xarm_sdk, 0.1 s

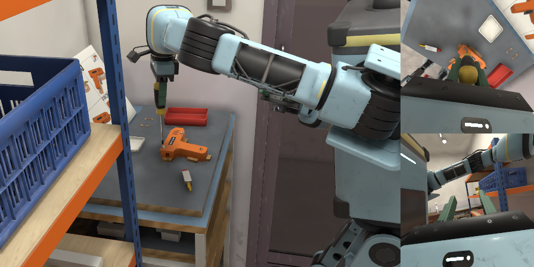R 259 10 1135, 6 87 48, 100 -9 3, 52. L 573 63 1080, 7 4 -100, 64 -77 1, 29. Base. Camera 16 989 1571, 37 -79 -49, -91 -42 0
right.set_servo_cartesian([259.3, 9.6, 1134.6, 3.7, -61.0, -98.4])
right.set_gripper_position(401)
left.set_servo_cartesian([572.9, 62.6, 1079.5, 179.3, -4.6, 39.9])
left.set_gripper_position(223)
base.move(0.0, 0.0, 0.0)

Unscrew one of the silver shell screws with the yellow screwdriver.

right.set_servo_cartesian([259.3, 9.7, 1134.3, 3.6, -61.0, -98.3])
left.set_servo_cartesian([572.1, 61.9, 1079.5, 179.4, -4.1, 11.9])
left.set_gripper_position(0)
base.move(0.0, 0.1, 0.0)
